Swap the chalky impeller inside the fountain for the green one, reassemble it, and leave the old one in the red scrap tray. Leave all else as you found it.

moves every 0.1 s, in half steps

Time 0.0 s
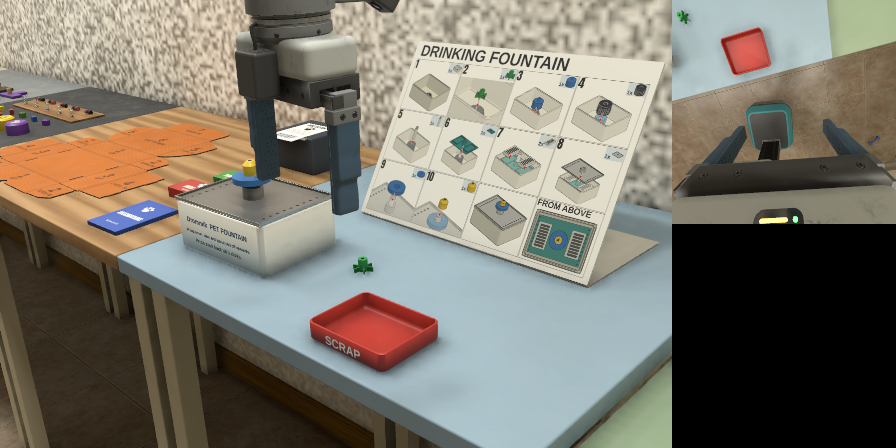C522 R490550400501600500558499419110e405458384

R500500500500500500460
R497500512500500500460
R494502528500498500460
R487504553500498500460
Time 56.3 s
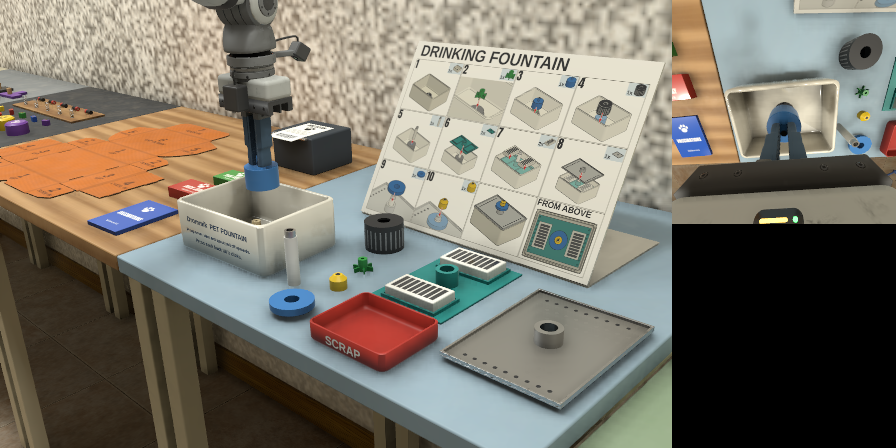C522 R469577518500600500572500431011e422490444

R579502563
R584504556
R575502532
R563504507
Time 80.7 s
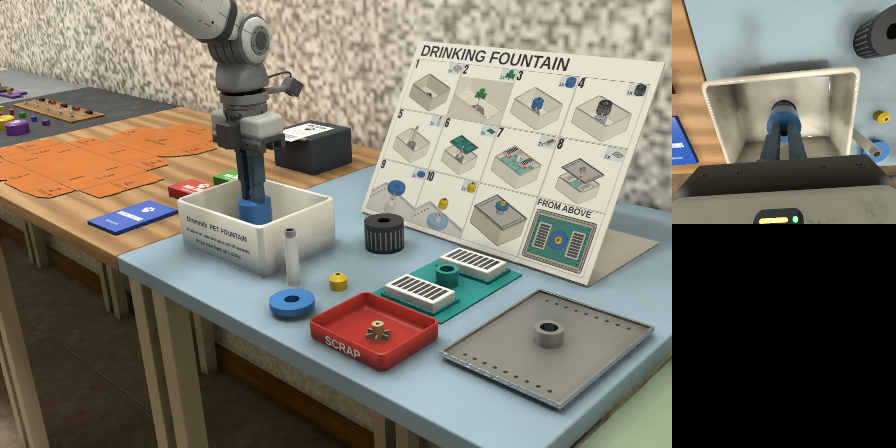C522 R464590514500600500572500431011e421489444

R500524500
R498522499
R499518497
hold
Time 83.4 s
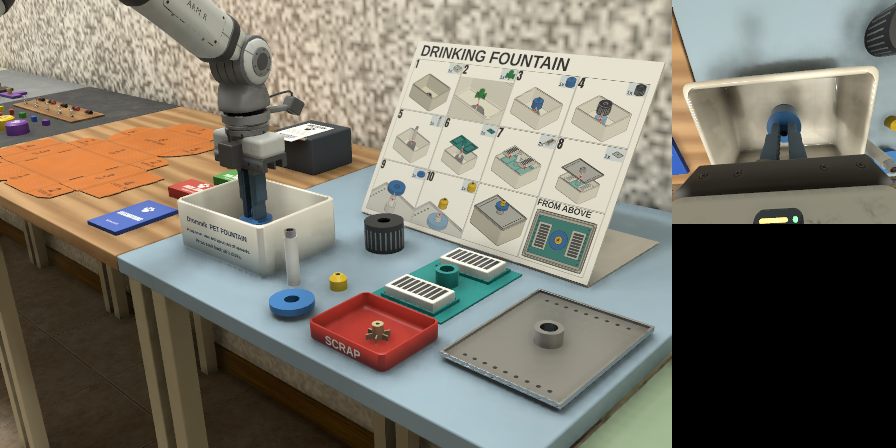C522 R464597514500600500572500431011e422491445

hold
R500498500500500500500
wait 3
R500498500500500500518
hold
hold
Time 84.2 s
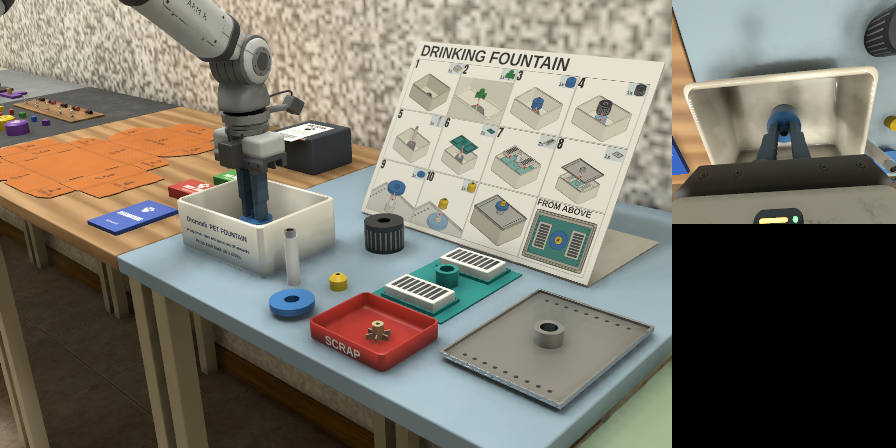C522 R464597514500600500572500431017e422491445

hold
hold
hold
R499492497
R499474497
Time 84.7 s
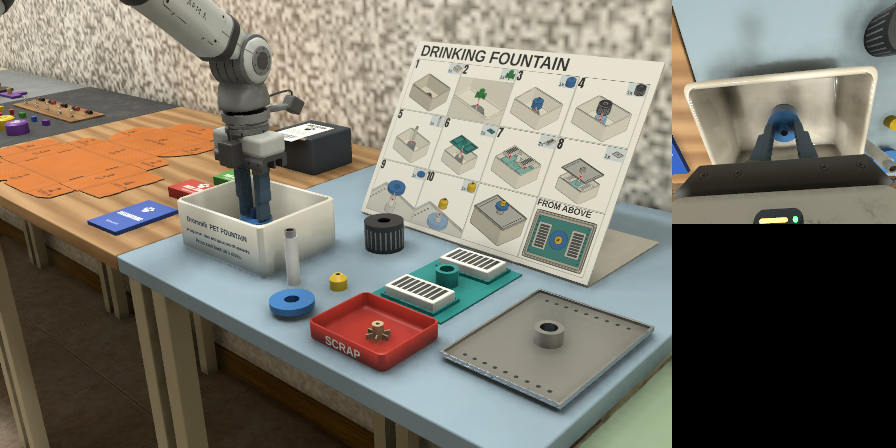C522 R464596514500600500573500431029e422491445

R508458497500500500540
R529454498500500500540
R555460495500500500540
R584474490500500500540
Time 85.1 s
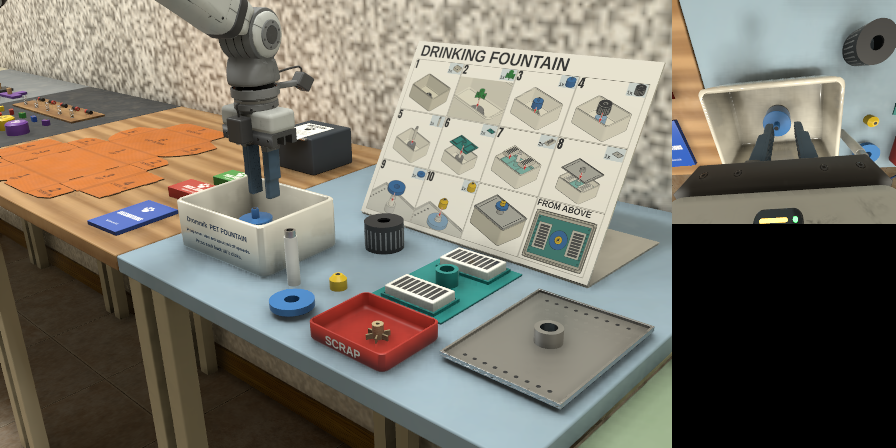C522 R470587513500600500573500431029e424490443

R603486486500500500540
R610494485500500500540
R608500486
R608508486
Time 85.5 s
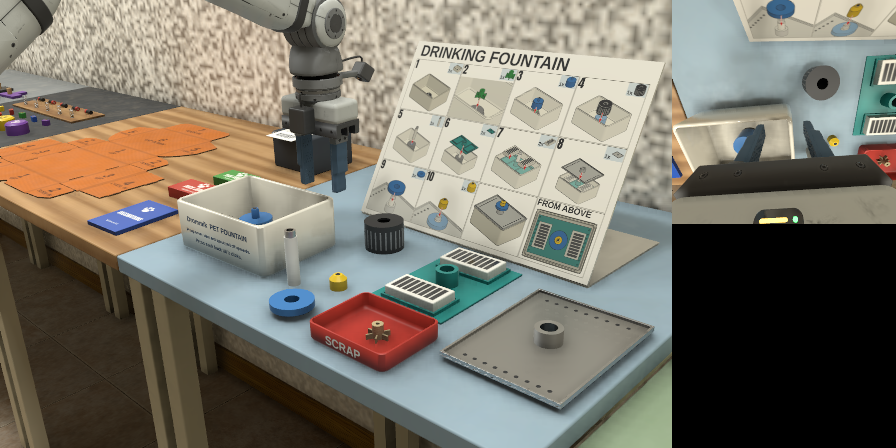C522 R490585510500600500572500431055e436499442

R601518487
R580534488
R552540491
R526536496
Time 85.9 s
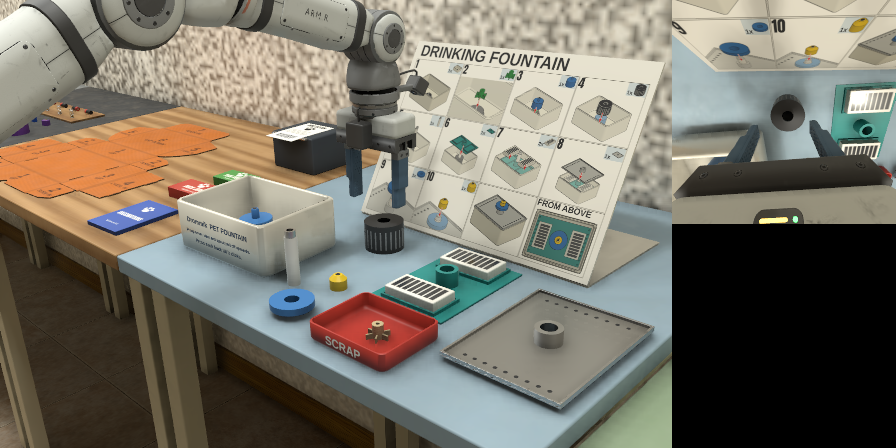C522 R511592507500600500572500431072e447512443

R507524499
R500510500
hold
hold
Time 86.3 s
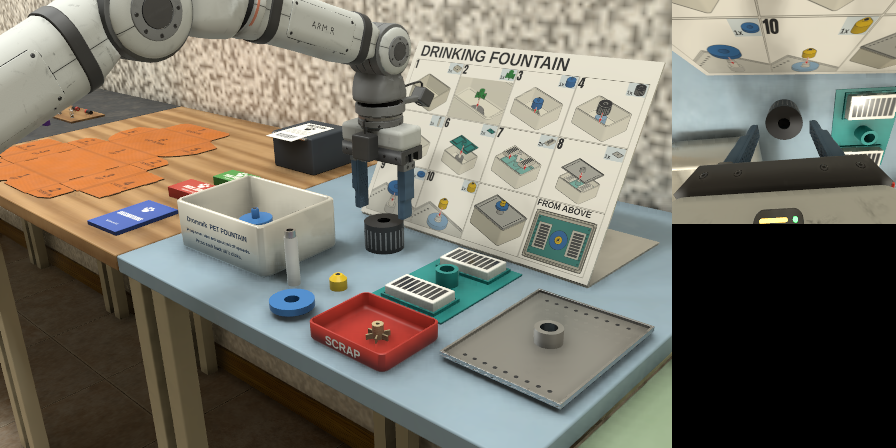C522 R512595507500600500572500431072e447514444

R500510500
R500520500
R500528500
R500528500
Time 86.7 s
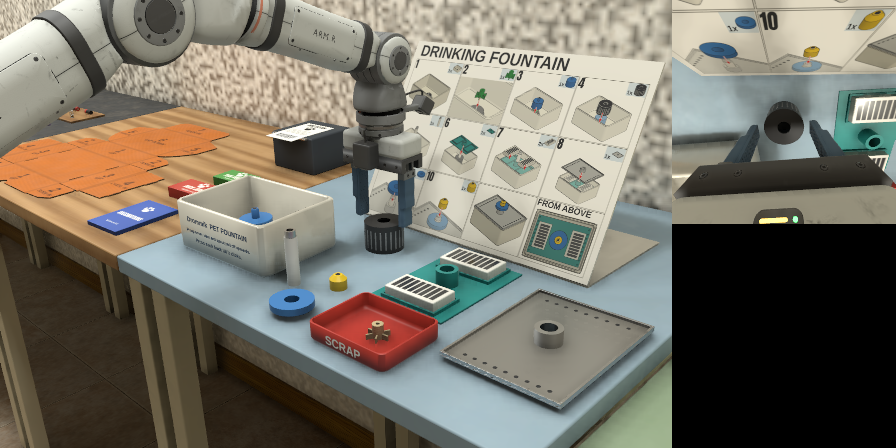C522 R512599507500600500572500431072e448516444

R500522500
R500516500
hold
hold
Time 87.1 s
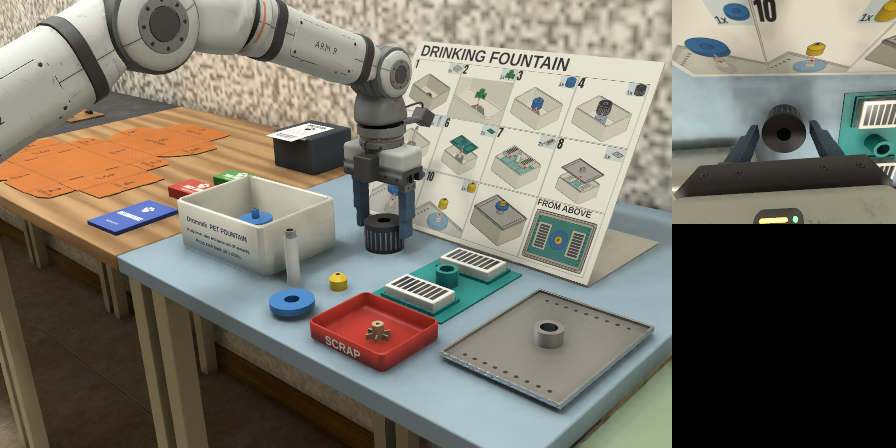C522 R512603507500600500572500431072e448518445

R500498500500500500460
R500500500500500500460
R500500500500500500460
R498500499500500500460
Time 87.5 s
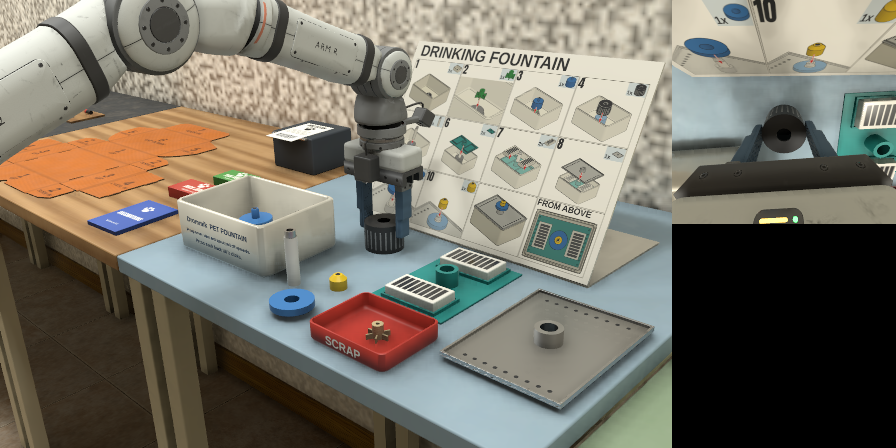C522 R512603507500600500572500431059e448518445

R498498499500500500460
R500498500500500500490
R500496500500500500490
R501484498500500500490
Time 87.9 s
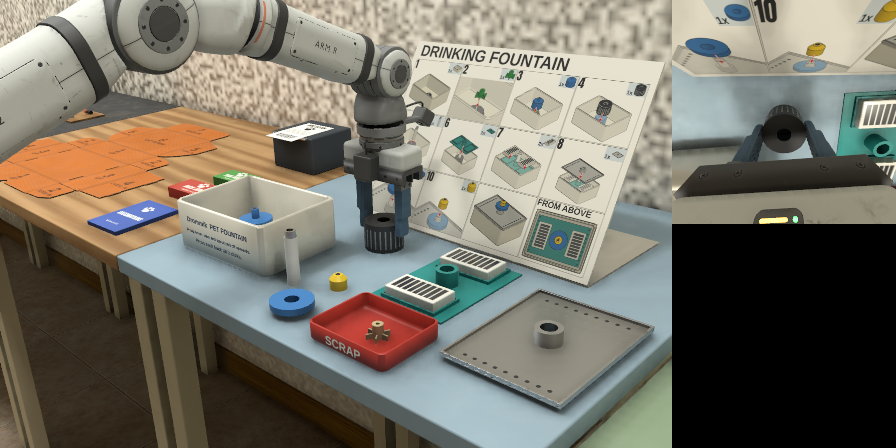C522 R512602507500600500572500431058e448518445

R498464499
R494440499
R486422502
R464414506
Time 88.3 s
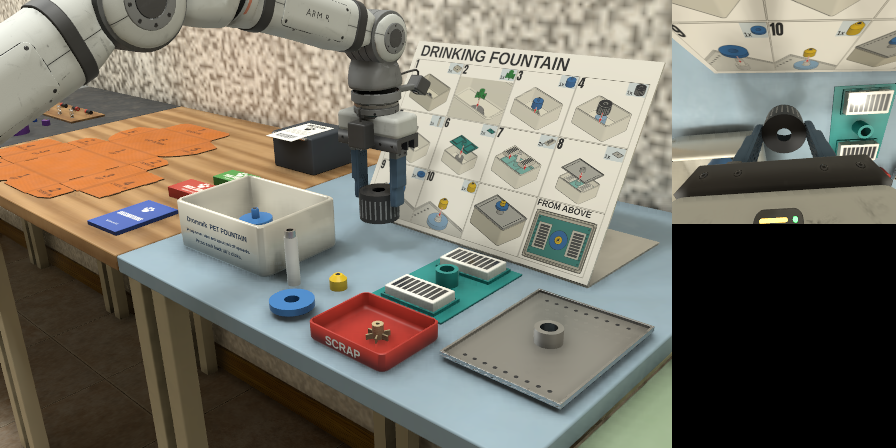C522 R510588507500600500572500431058e446512443

R443420509
R421438510
R409458511
R399478513
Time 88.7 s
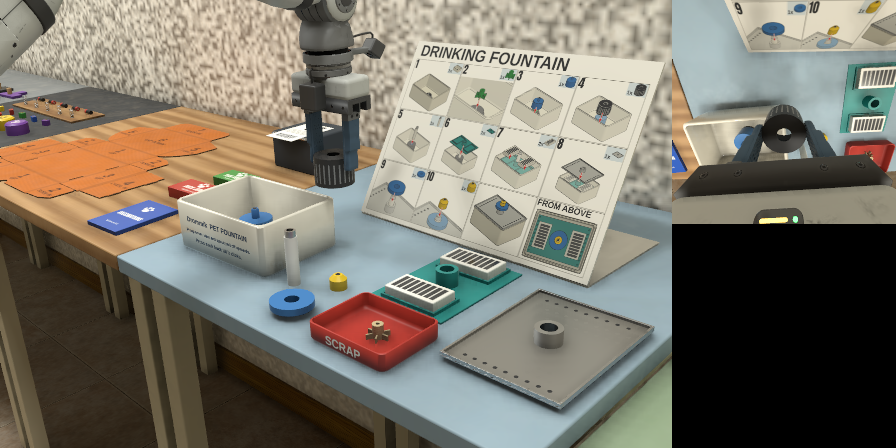C522 R495577509501600500572500431058e435497441

R397492514
R395504513
R400514512
R418526511
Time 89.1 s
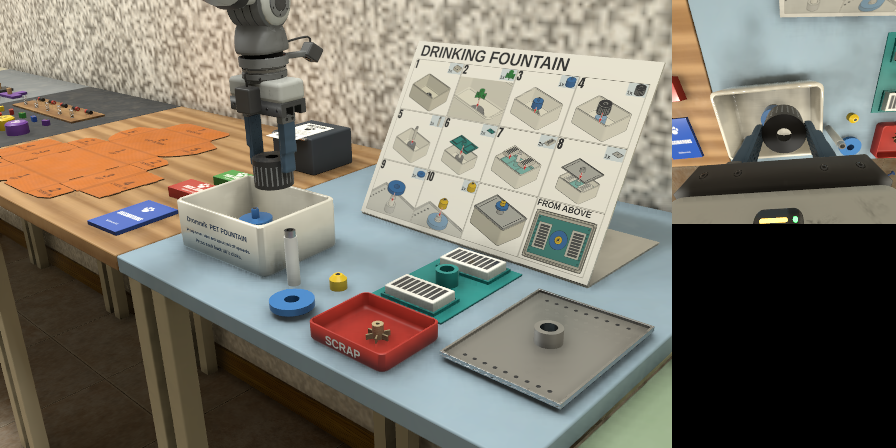C522 R470578513501600500572500431058e423487440

R441536508
R468534503499500502500
R487526500
R497514501
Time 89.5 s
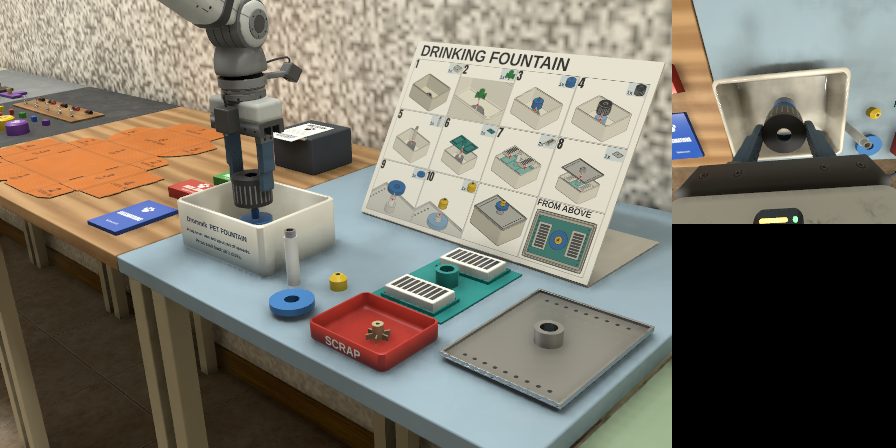C522 R464585514500600500572500431058e420487442

hold
hold
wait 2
R500502500
R500504500
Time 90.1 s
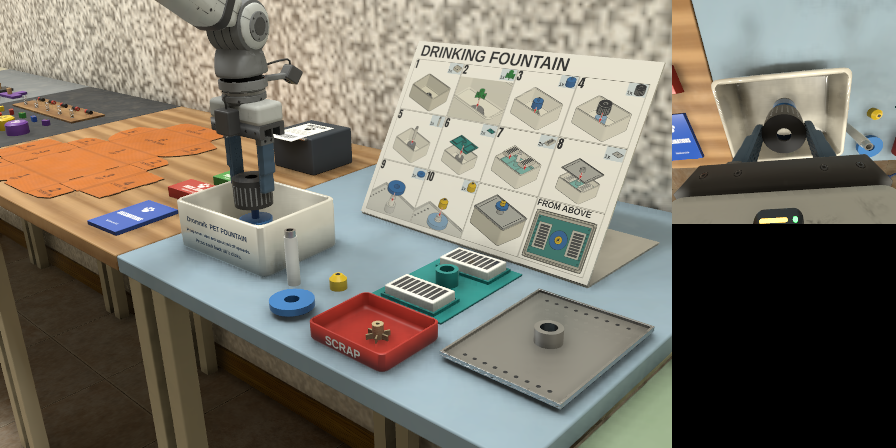C522 R464585514500600500572500431058e420487442

R500508500
R500510500
R500510500
R500510500
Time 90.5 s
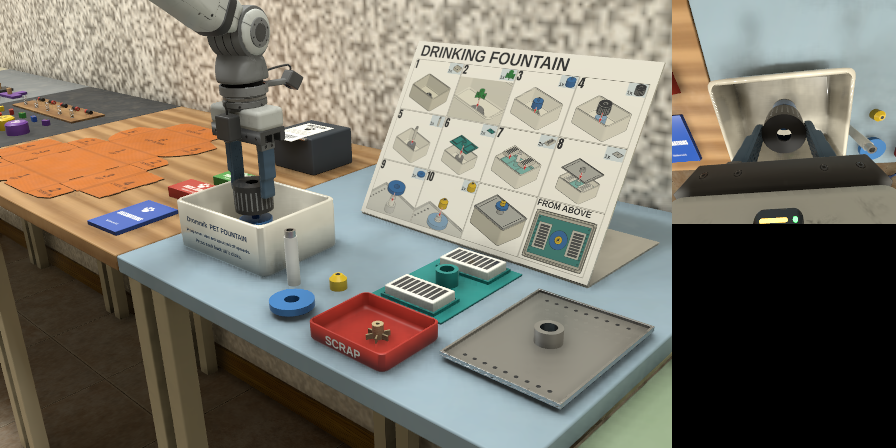C522 R464587514500600500572500431058e421488443

R500512500
R500512500
R500510500
R500510500
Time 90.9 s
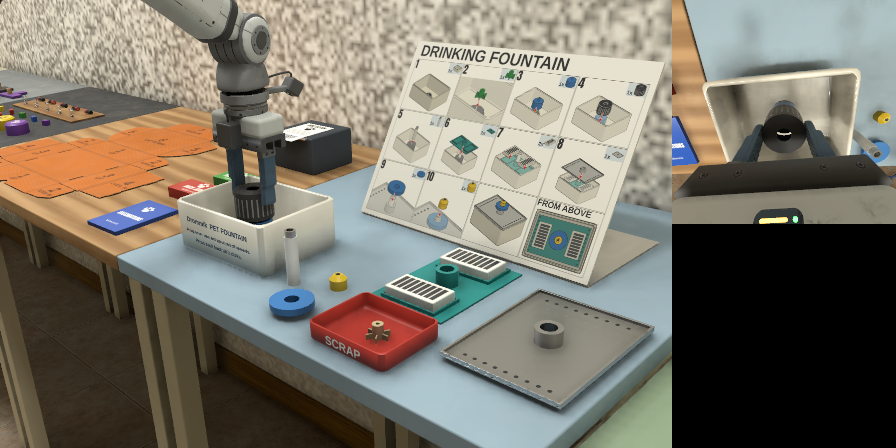C522 R464590514500600500572500431058e421489444

R501510498
R500510500
R500510500
R500510500
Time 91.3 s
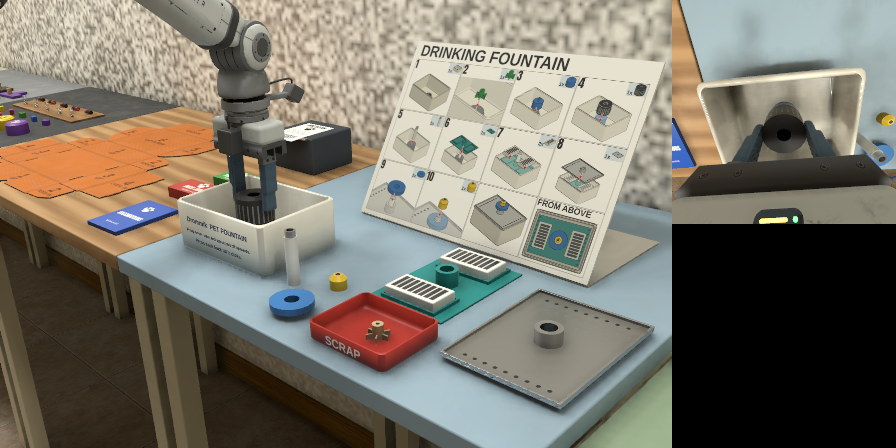C522 R464593514500600500572500431058e422490444

R498510499
R498512499
R500512500
R501512498
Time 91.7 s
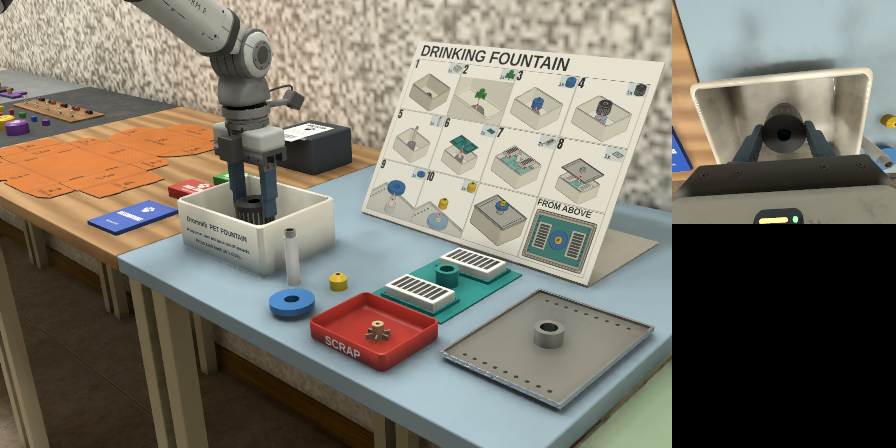C522 R464595514500600500572500431058e422491445

R501510498
R500510500
R500510500
R500510500
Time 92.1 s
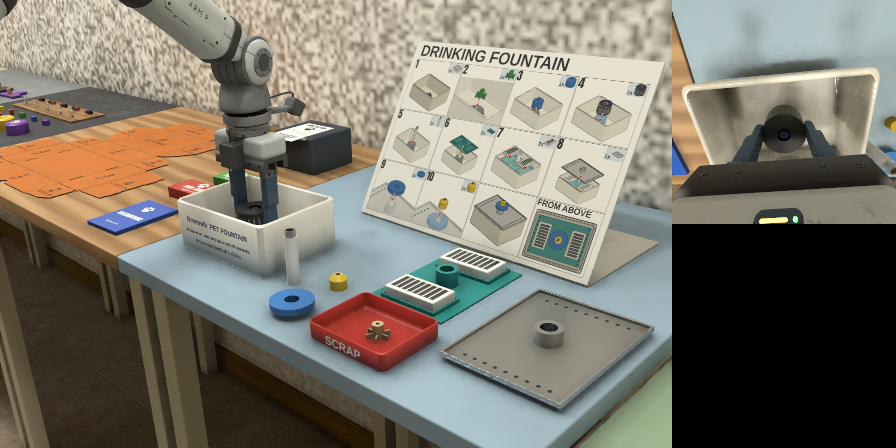C522 R464598514500600500572500431058e423492446

R498510499
R498510499
R500510500
R500510500
